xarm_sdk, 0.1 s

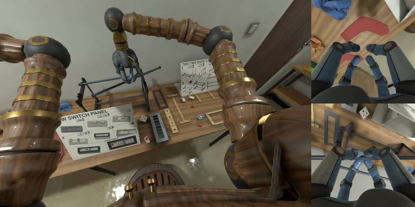R 638 21 1131, -1 -1 -100, 37 93 -1, 17, tips 0 -20 177, 18 -2 178, -2 17 178, -18 1 177. L 512 662 1148, 0 0 -100, 0 -100 0, 30, tips 0 25 179, 25 0 179, 0 -25 179, -25 0 179. Base. Head -13 51. Camera 112 -16 1533, 60 -14 -78, -23 -97 0
right.set_servo_cartesian([638.2, 21.0, 1131.0, -179.5, -0.5, 158.1])
right.set_gripper_position(75)
right.move_thumb(0.0, -19.6, 177.4)
right.move_index(17.7, -1.6, 177.8)
right.move_middle(-1.8, 17.3, 177.7)
right.move_ring(-17.9, 1.2, 177.1)
left.set_servo_cartesian([512.1, 661.9, 1148.1, -179.9, 0.1, 0.0])
left.set_gripper_position(131)
left.move_thumb(0.0, 25.1, 178.7)
left.move_index(24.6, 0.0, 178.9)
left.move_middle(0.0, -24.6, 178.9)
left.move_ring(-24.6, 0.0, 178.9)
base.move(0.0, 0.0, 0.0)
head.move(-13.0, 51.4)

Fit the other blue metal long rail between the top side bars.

right.set_servo_cartesian([647.4, 73.6, 1130.5, -180.0, -0.1, 149.3])
right.set_gripper_position(9)
right.move_thumb(0.0, -13.8, 174.4)
right.move_index(9.6, 6.2, 173.6)
right.move_middle(4.5, 8.2, 172.7)
right.move_ring(-10.8, -4.9, 173.1)
left.set_servo_cartesian([511.7, 662.2, 1148.0, -180.0, 0.1, 0.0])
left.set_gripper_position(130)
left.move_thumb(0.0, 24.6, 178.2)
left.move_index(24.9, 0.0, 178.7)
left.move_middle(0.0, -24.9, 178.7)
left.move_ring(-24.9, 0.0, 178.7)
base.move(0.0, -0.1, 0.0)
head.move(-13.1, 51.4)
